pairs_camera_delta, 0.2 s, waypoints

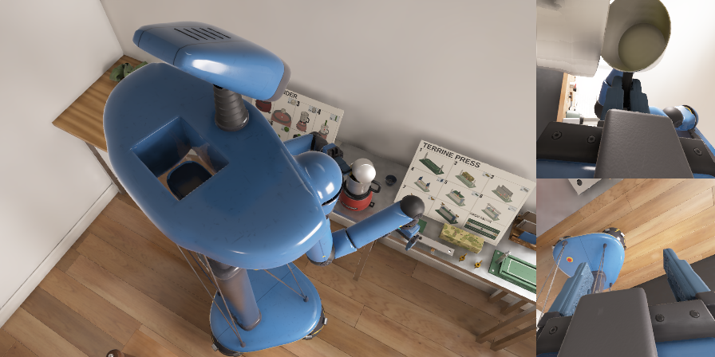R 464 209 1465, 6 53 85, 67 61 -43, 94. L 295 -32 1551, 46 56 -69, -9 -74 -67, 11. Base. Camera 1549, -6 -53 -85

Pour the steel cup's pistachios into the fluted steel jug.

R: position x=+0 y=+0 z=+0 | L: position x=+0 y=+0 z=-1 rotation rx=-0.2 ry=+0.1 rz=+0.0 grip=-11 | base forward=+1 left=+0 turn_left=+0.0
